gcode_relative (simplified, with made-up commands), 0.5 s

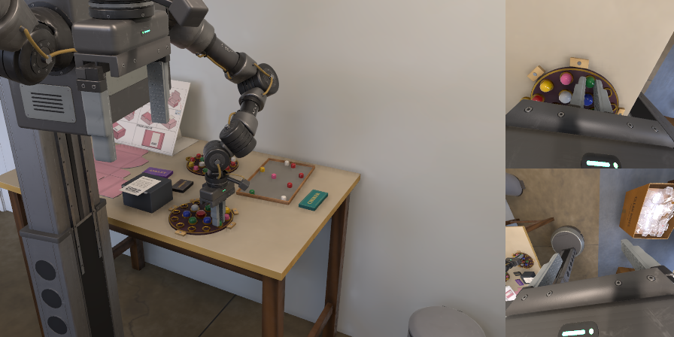R 413 -480 591, 0 0 -100, 0 -100 0, 110. L 220 246 26, 0 0 -100, -27 -96 0, 16. Base. Camera 687 -928 779, -27 87 -42, 96 30 0

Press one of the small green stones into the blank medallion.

T2 G91 G1 X0.2 Y0.0 Z7.3 A0.0 B0.0 C0.0 S26.2
